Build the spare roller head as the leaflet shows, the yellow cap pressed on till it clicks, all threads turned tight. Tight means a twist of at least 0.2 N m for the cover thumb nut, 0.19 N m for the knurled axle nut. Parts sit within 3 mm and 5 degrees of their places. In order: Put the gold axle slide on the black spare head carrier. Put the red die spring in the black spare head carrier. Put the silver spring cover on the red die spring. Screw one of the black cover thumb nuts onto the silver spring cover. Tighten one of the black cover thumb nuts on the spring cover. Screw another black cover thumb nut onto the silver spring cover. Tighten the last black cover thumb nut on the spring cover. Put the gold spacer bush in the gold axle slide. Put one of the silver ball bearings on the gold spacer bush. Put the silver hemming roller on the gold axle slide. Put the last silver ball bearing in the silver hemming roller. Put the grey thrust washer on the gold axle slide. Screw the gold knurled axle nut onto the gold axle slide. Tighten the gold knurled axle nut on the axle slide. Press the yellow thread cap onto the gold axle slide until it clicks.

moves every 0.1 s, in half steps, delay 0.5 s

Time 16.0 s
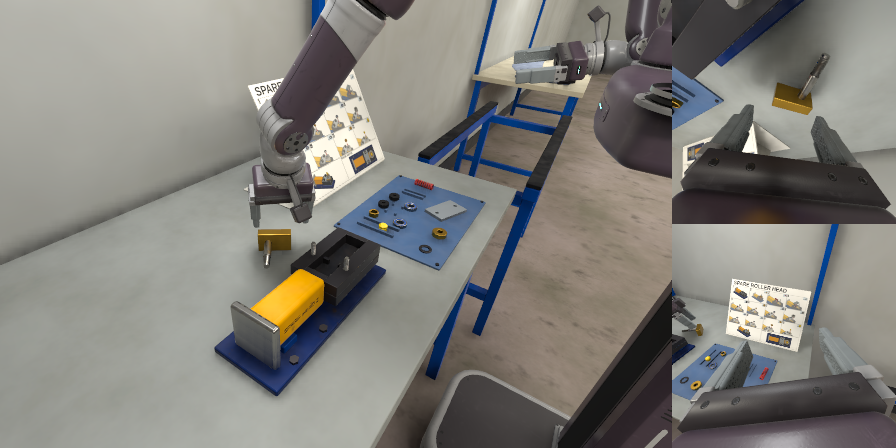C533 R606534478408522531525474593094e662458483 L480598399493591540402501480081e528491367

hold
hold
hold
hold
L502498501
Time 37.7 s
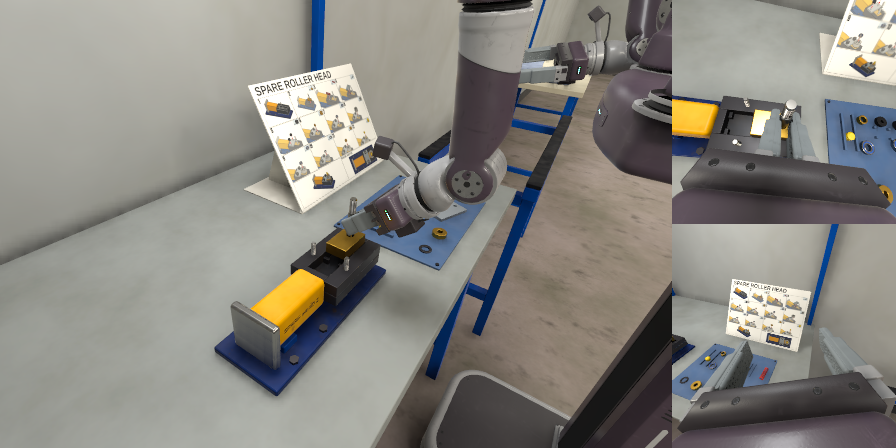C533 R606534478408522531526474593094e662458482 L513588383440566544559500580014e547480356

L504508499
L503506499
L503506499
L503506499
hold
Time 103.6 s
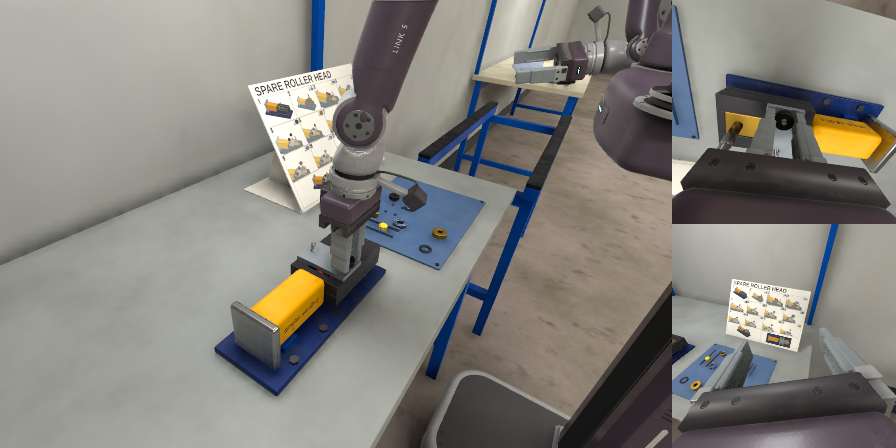C533 R606534478408522531526474593094e662458482 L511594365500600500439500421026e537472362

L501498498499536502500
L501498498499568502500
L501498498500550500500
L501498498500518500500
hold
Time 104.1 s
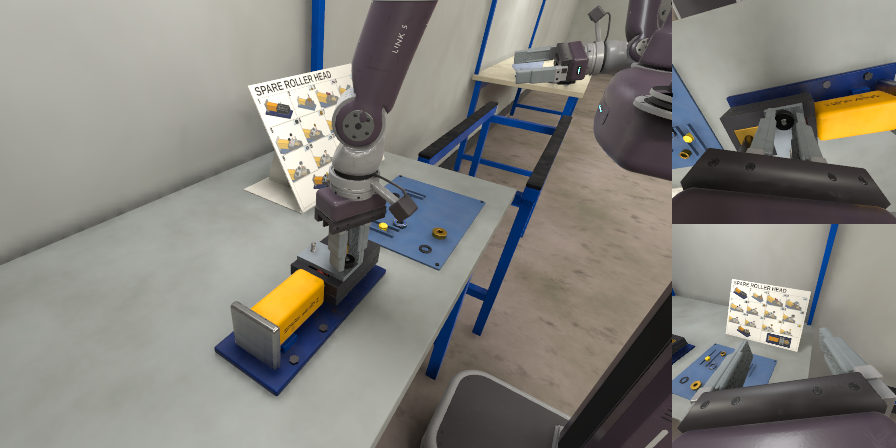C533 R606534478408522531526474593094e662458482 L511594365500600500417501445025e537472361

hold
L501498498499546502500
L501498498499582502500
L501498498500558500500
L501498498500522500500
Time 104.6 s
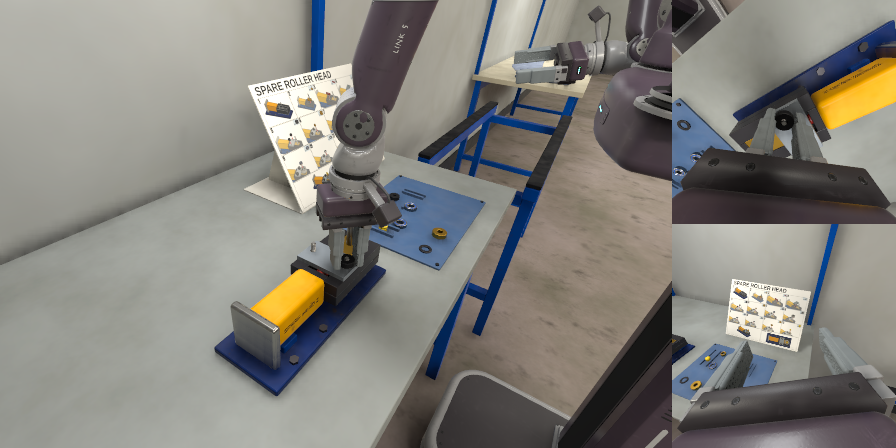C533 R606534478408522531526474593094e662458482 L511594365500600500403501475026e537472361

hold
hold
L500498500499500502512
hold
L503500499500502500500
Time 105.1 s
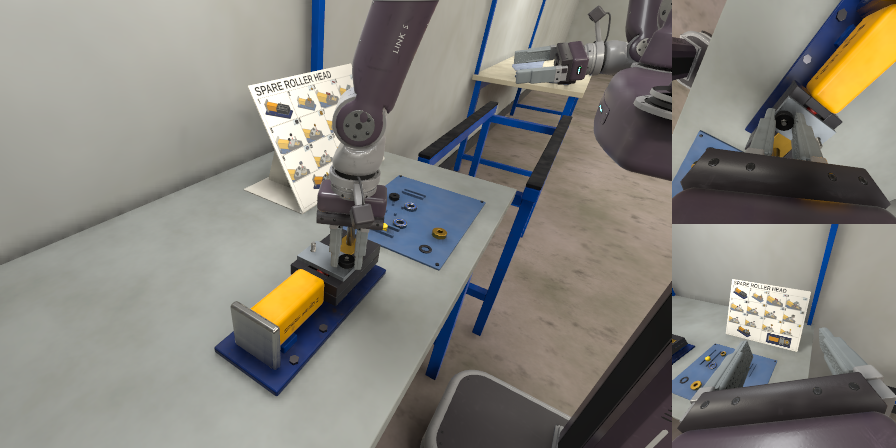C533 R606534478408522531526474593094e662458482 L511594365501600500401500513026e537472361

hold
L503496499
L503480499500496500500
L504464501500492500500
L507452509500484500500
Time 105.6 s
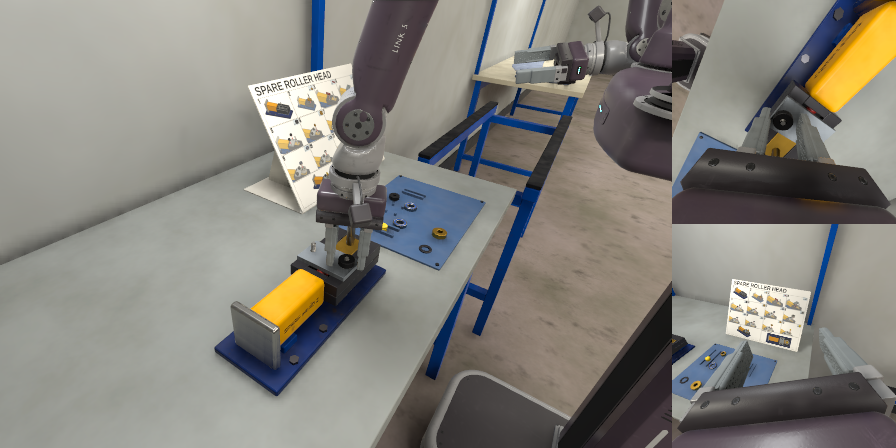C533 R606534478408522531526474593094e662458482 L511594365500600500401500514038e537472362

L510444520502474501500
L517442540502462501500
L526448563501450498500
L534460587501436498500
L540474606501422498500
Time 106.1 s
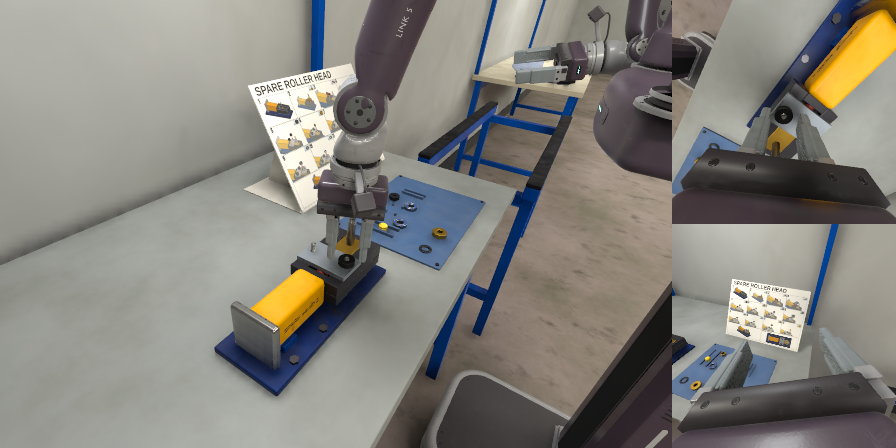C533 R606534478408522531526474593094e662458482 L511589366500600500401500510038e539469362

L543490611503416499500
L543502609503416499500
L543510605503414499500
L540516602503414499500
L540522602504414499500
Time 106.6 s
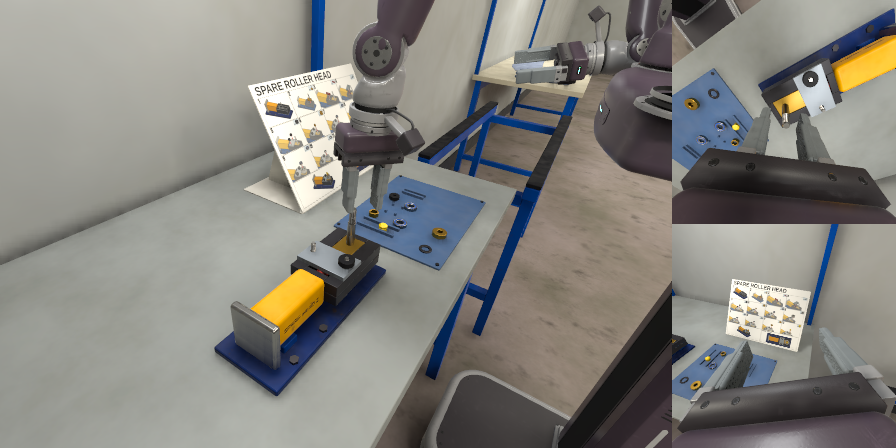C533 R606534478408522531526474593094e662458482 L518576382499600500407499463038e547457370

L540526602504414499500
L539530604504414499500
L541536604503414499500
L541544604503418499500
L540552602504424499500
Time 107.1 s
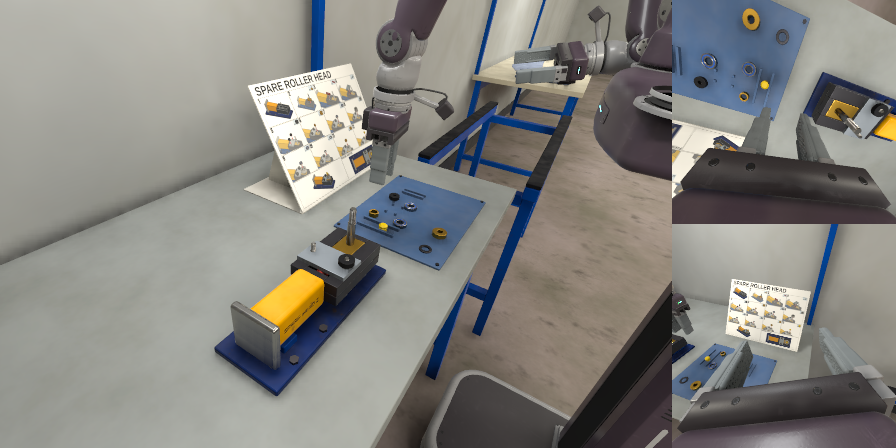C533 R606534478408522531526474593094e662458482 L529578412499600499464499407038e555459390

L536560589504434499500
L529562572504446499500
L519554543504466501500
L507544515502484501500
L502534501
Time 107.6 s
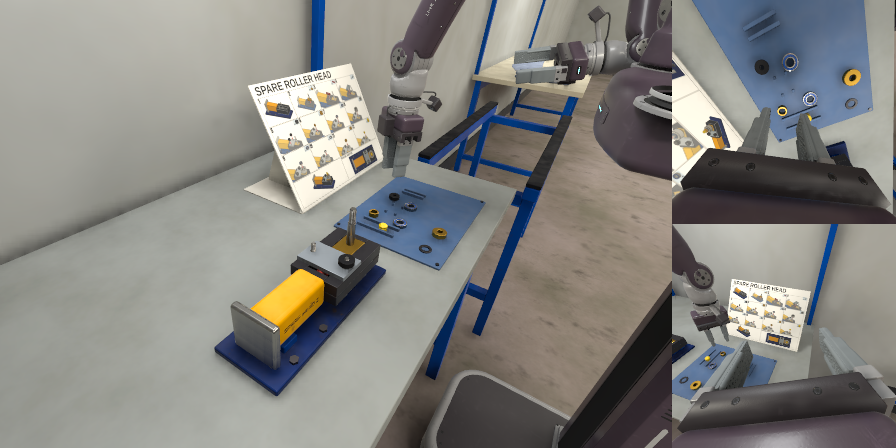C533 R606534478408522531526474593094e662458482 L539588441499600498543499410038e562471409

L501526496
L501516498
L501506498502500501500
L501502498
hold
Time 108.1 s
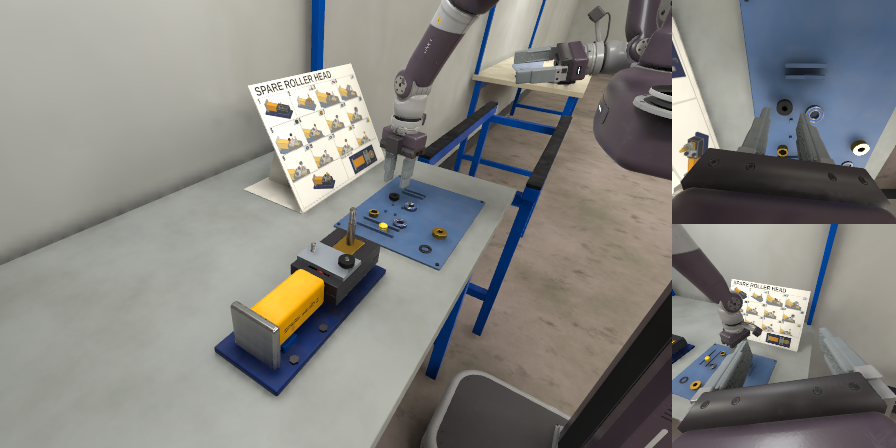C533 R606534478408522531526474593094e662458482 L544603454500600499572499430038e566489419

hold
hold
hold
hold
L499498496
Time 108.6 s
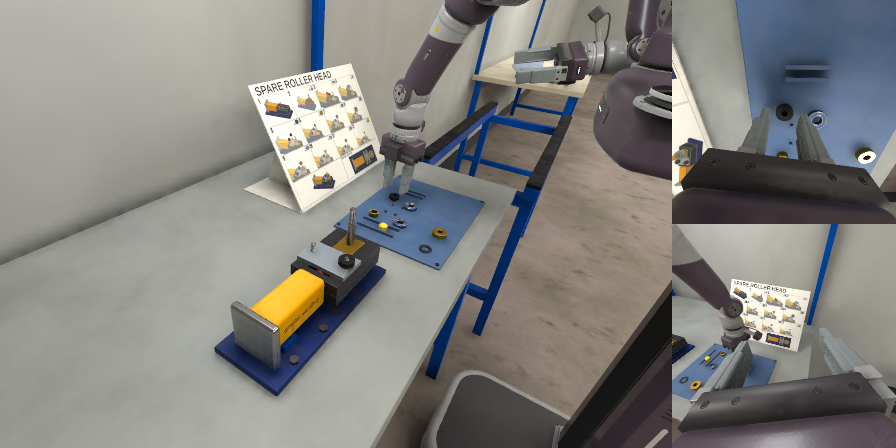C533 R606534478408522531526474593094e662458482 L545606454499600500572500430038e566493419

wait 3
L501512498
L503526499501500498500
L503526497
L501518496
L501510498
L501504498
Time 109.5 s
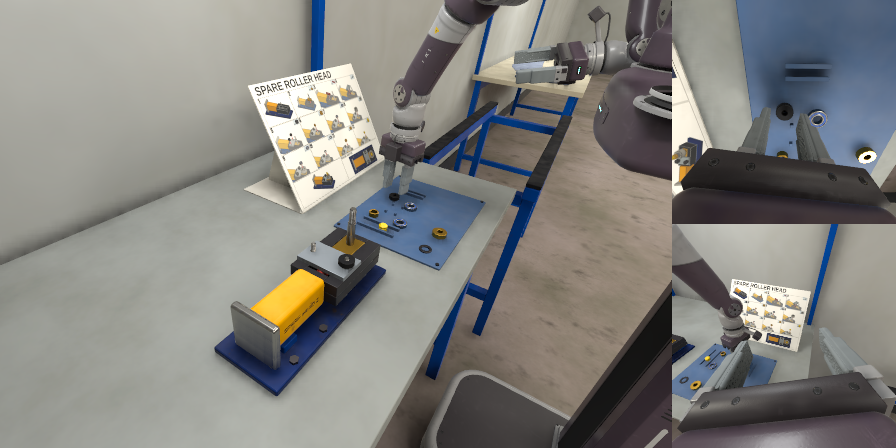C533 R606534478408522531526474593094e662458482 L544606454499600500572500430038e566493419

hold
L499500497
hold
L501498496
hold
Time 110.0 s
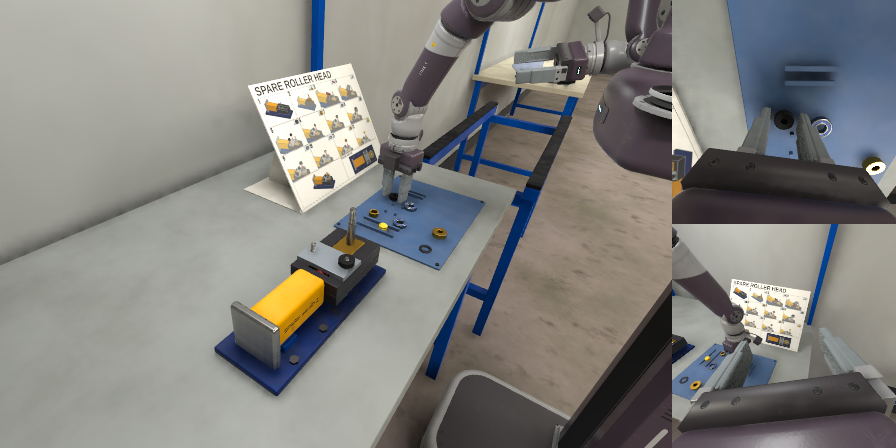C533 R606534478408522531526474593094e662458482 L545612454500600500572500430038e565498419

hold
L501498498500500500478
hold
hold
hold
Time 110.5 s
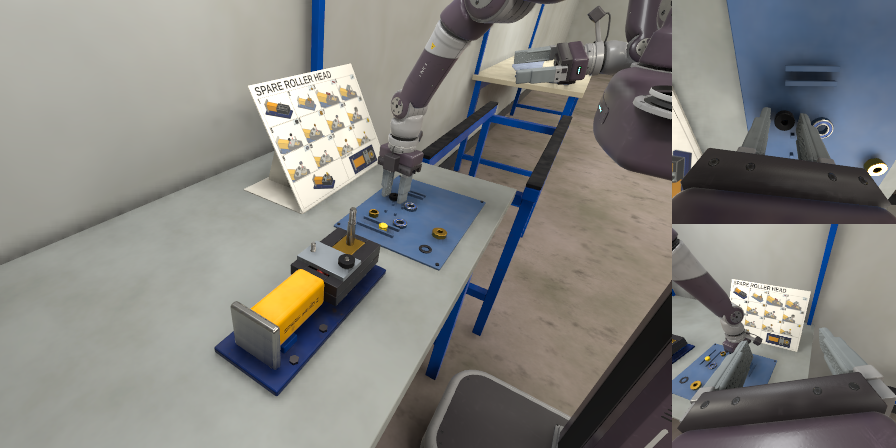C533 R606534478408522531526474593094e662458482 L544613454500600500572500430038e565499419

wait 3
L499490496
L498480493500496500500
L490474480500490500500
L478472460500482500500
L465470438500468500500
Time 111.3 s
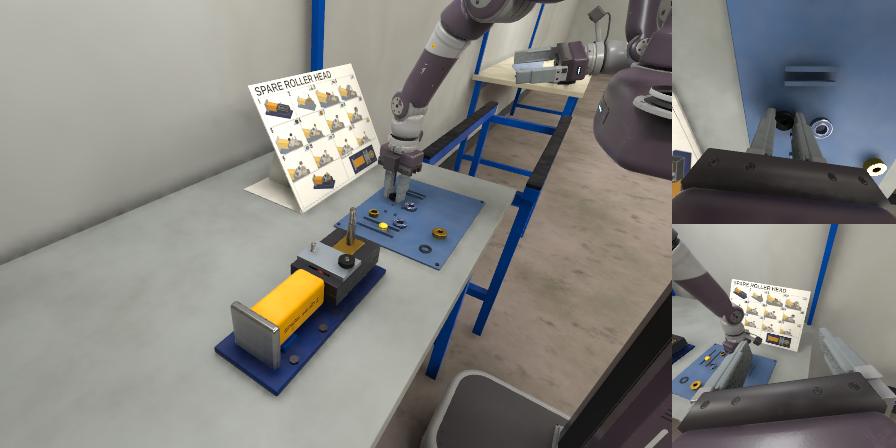C533 R606534478408522531526474593094e662458482 L545612454500600500572500430026e565499419

L457468420500456500500
L455470418500452500500
L458474423498452499500
L460476428498452499500
L461478431498450499500
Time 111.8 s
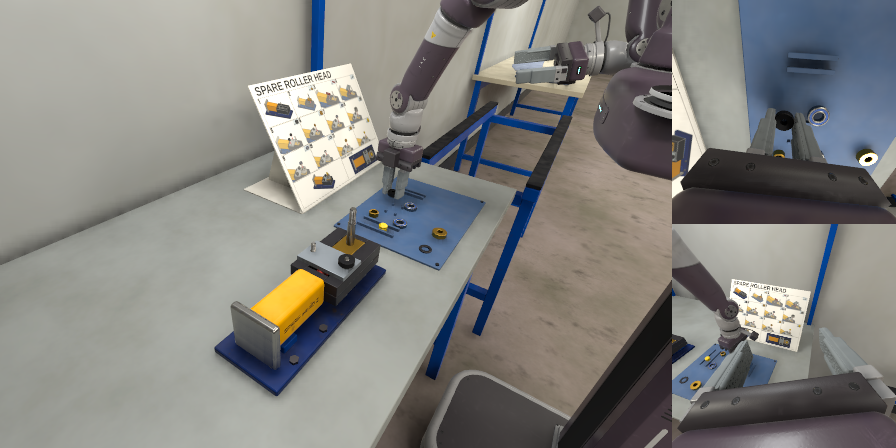C533 R606534478408522531526474593094e662458482 L542608450500600500577500436026e563492417

L463480431498450499500
L464482434500452500500
L464482434499452502500
L464482434497452501500
L464482434498452499500
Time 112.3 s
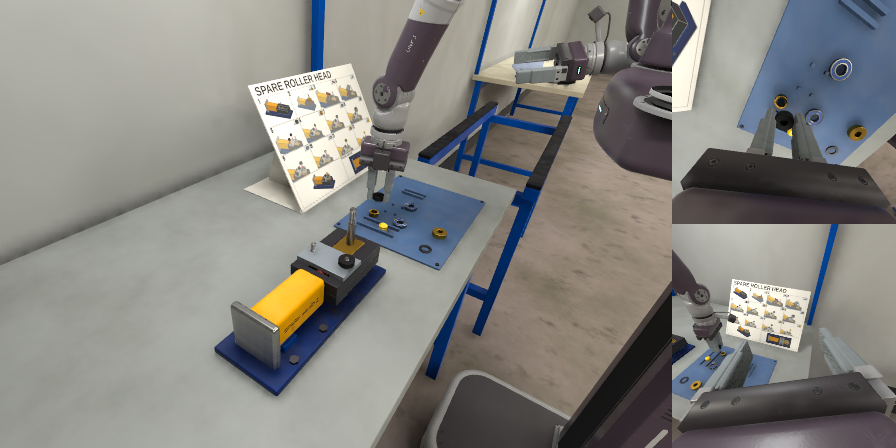C533 R606534478408522531525474593094e662458482 L529600428500600501598500480026e552480402

L462482435500450500500
L463482433500450500500
L461482431498452499500
L461482426498452499500
L458482423497452501500
